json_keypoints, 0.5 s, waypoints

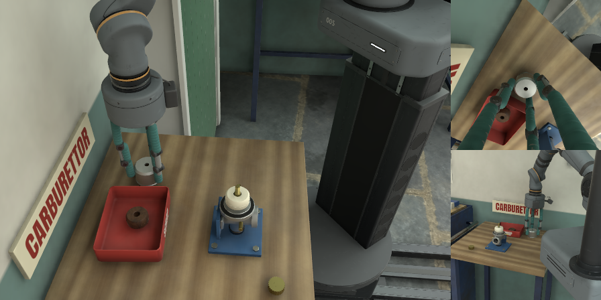R 617 -14 29, 0 0 -100, -75 -66 -1, 51. Base. Camera 808 557 619, -40 -61 -68, -83 55 0
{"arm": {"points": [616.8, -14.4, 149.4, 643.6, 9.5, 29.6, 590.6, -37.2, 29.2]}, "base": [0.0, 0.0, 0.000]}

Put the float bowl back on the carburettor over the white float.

{"arm": {"points": [558.4, 29.2, 219.9, 627.5, 61.7, 121.8, 583.2, 20.2, 98.4]}}
